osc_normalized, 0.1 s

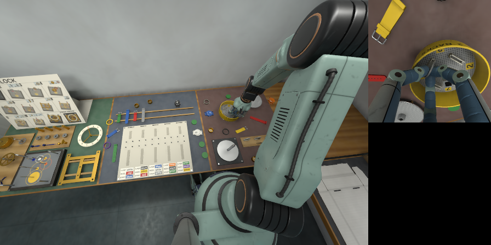R 407 -165 838, 1 0 -100, 86 51 0, 0, tips 0 -9 146, 6 5 144, -5 5 144. Base. Head -6 63. Camera 35 203 1510, 45 -5 -89, -11 -99 0

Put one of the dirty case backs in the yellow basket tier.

[0.000, 0.000, 0.000, 0.000, 0.000, 0.000, 1.00, 0.000, -0.037, 0.019, 0.031, 0.019, 0.025, -0.031, 0.025, 0.025, 0.000, 0.000, 0.000, 0.000, 0.000]
